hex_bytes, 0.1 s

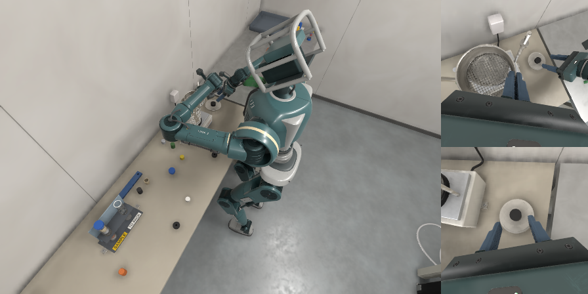R 31 997 1121, -57 82 3, 8 2 100, 56. L -56 823 932, -27 82 50, 87 0 48, 3. Base. Camera 1085, 3 81 59, 100 -4 0

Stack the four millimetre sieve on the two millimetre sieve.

8008008008008008007D482B7CD841800800800FFF800800800
